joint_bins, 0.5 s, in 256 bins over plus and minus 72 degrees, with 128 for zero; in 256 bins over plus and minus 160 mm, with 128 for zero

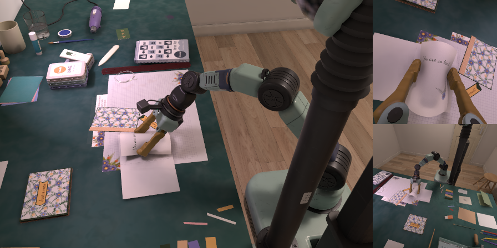R joints -53 34 80 40 41 -66, 254 420 33, -5 64 -77, 100 7 0, 61. Torso joints 486. Camera -375 371 695, 71 -8 -70, -12 -99 -1

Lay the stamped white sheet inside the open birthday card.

128 129 128 129 127 127 154 128
